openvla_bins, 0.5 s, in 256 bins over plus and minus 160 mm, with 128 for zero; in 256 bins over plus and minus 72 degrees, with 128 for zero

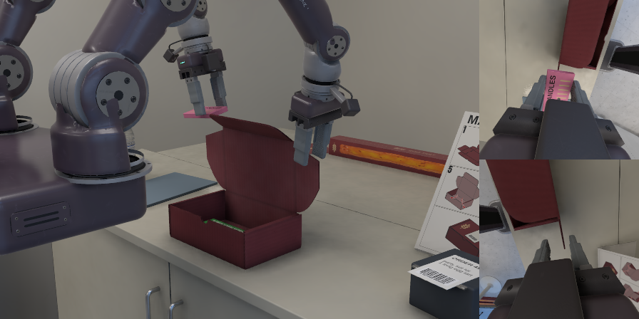R 134 -11 1167, -7 88 47, 75 -27 61, 40. L -64 -116 1368, 21 97 14, -75 25 -62, 51. Base. Camera 486, -1 -97 -25

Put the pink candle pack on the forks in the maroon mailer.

129 127 127 127 128 127 108 121 150 145 128 129 128 97 128 128 128
